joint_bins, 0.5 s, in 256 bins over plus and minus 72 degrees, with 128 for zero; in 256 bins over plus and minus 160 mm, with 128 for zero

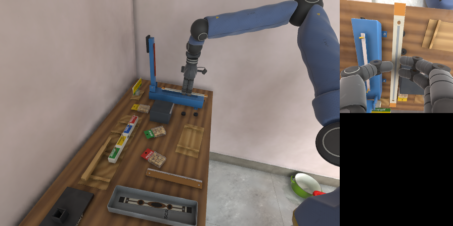R joints 24 124 -38 106 -71 27 25, 387 -839 141, 1 1 -100, 38 92 1, 11, tips 0 -19 159, 15 15 160, -15 15 160. Torso joints 513. Base. Camera 683 -2 679, -19 -76 -62, -98 18 7

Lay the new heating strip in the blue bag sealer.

121 123 125 109 130 129 114 0 128 128 128 128 128 128 128 128 128 128 128 128 128
